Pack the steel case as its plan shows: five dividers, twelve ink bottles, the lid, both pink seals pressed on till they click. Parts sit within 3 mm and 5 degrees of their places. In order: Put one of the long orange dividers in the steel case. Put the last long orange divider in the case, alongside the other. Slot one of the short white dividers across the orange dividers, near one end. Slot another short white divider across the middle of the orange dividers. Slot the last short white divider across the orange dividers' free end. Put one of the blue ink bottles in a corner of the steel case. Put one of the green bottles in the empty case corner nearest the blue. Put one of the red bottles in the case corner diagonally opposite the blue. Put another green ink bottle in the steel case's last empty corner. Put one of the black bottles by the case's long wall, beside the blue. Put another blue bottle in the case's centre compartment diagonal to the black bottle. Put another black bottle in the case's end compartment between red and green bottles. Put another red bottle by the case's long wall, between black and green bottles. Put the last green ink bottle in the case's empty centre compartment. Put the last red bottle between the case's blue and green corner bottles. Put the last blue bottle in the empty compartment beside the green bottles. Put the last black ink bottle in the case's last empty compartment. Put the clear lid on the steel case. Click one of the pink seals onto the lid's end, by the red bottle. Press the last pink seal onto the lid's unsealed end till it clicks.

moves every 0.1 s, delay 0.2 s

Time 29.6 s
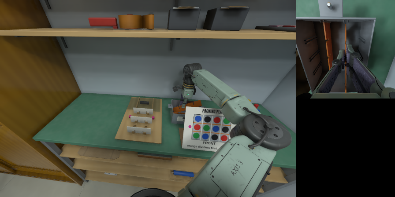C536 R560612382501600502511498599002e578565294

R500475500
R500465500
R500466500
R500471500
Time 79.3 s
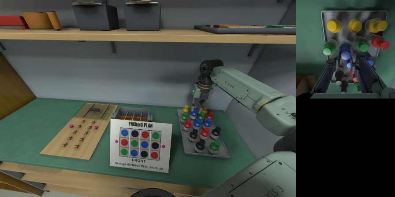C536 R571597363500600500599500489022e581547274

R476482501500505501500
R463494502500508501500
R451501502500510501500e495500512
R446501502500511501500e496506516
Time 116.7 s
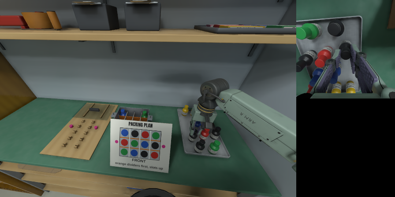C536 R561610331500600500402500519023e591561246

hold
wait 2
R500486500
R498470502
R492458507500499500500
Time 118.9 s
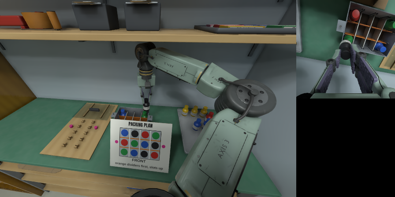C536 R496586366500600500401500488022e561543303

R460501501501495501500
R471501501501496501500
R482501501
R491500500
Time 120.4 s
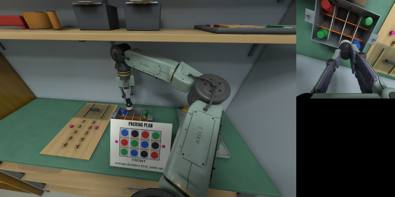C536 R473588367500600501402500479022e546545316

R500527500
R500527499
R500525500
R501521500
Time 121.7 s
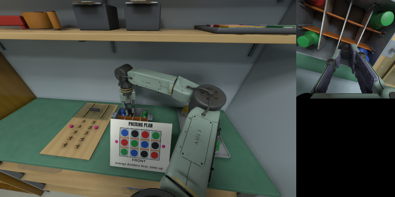C536 R473610367500600501402500479022e549555318

hold
hold
hold
hold
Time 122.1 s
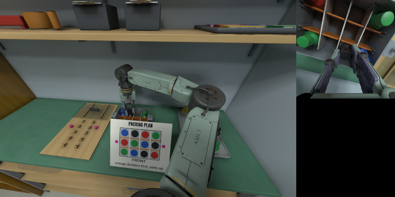C536 R473610367500600500402500479027e549556319

R500489500
R501479500500500500511
R507478499
R516484497500502500500
R531489495500505500500
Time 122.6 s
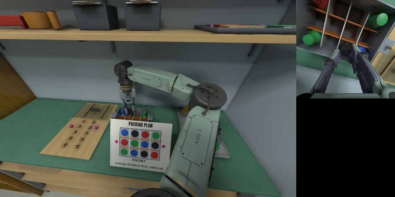C536 R473605367500600500402500479030e549554318

R545492492500507500500
R552494490500508500500
R554496490500508500500
R555497490499508499500e532498465
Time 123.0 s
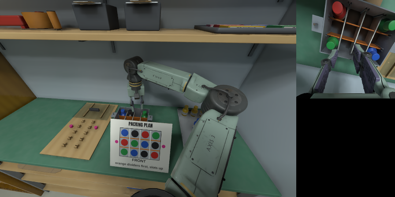C536 R488600364500600501401500486038e557552311

R555498490499508499500
R555499490500508500500
R554500491500508500500
R554500491499508499500
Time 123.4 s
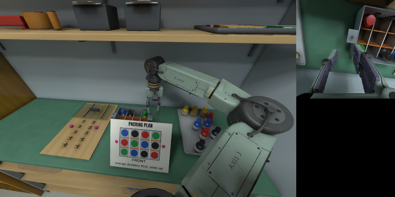C536 R511599360500600501400500498038e571552297

R554500491499509499500
R555500490500509500500
R554500490500508500500
R555501490500508499500
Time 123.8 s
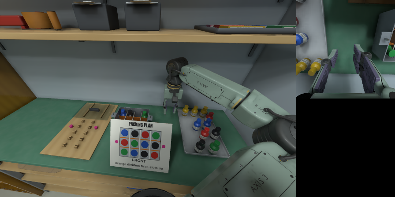C536 R534599356500600500401500511038e581554282

R555501491499508499500
R555502491499508500500e508502474
R551503491500508500500
R542504492500507499500
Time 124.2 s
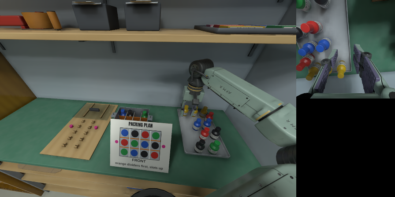C536 R557599352500600500402500522038e586557270

R530504494500505499500
R515503498
hold
hold
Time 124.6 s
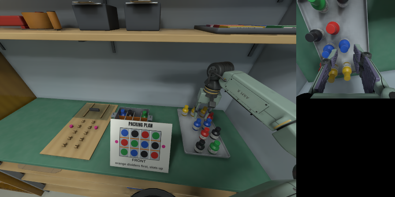C536 R573601349500600500405500531038e588558262

hold
R500508500
R500517500
R500519500
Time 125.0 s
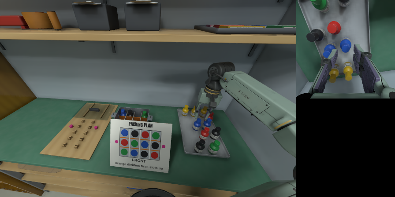C536 R573602349500600500405500530038e589559262

R499515500
R499511499
R500510500
R500506500
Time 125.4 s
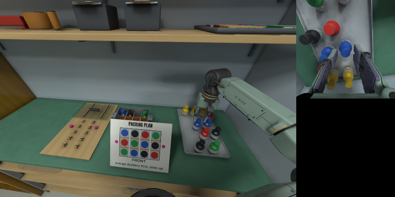C536 R573609349500600500405500531038e590562261

hold
hold
R500499500500500500480
R500500500
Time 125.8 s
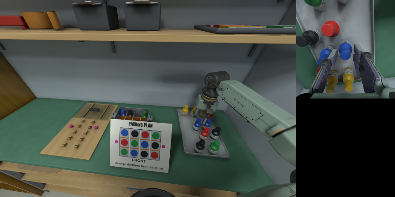C536 R573610349500600500405500531038e590563261

hold
hold
hold
hold
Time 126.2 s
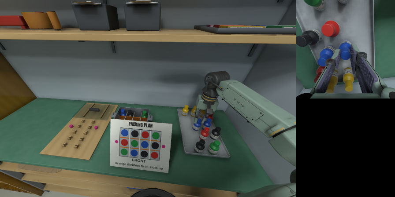C536 R573610349500600500405500531023e590563261

hold
R500500501500500500494
hold
hold
hold
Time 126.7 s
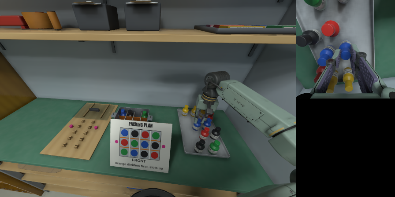C536 R573610349500600500405500531022e590563261

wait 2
R499486500
R496472500
R486462500500499500500
R475462501500498500500
R462465502500497500500
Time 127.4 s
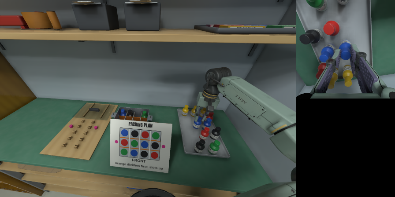C536 R572605349500600500405500531022e589560262

R452472503500497500500
R446480503500497500500
R444485503500497500500
R442490503499496501500e486485523
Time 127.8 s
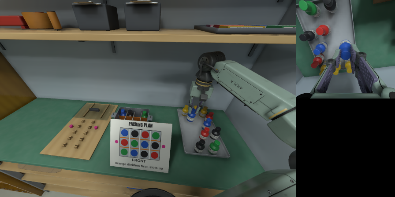C536 R555589350501600501404500527022e584550269

R442492503500496501500
R442495503500497500500
R442497504500497500500
R442499504500496501500
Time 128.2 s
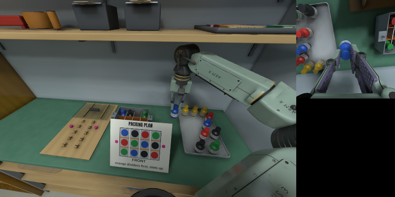C536 R534585351501600500402501522022e580545276

R442500503500496501500
R443501503500497501500e477503537
R445501503500497501500e476506537
R451502503500497501500
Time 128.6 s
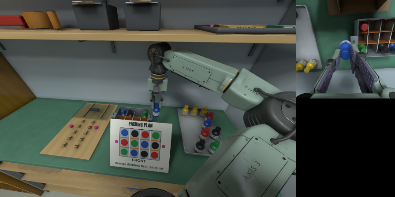C536 R506585353501600500401501517022e568542294

R458502502500497500500
R471503502
R483504501501499501500
R492503501
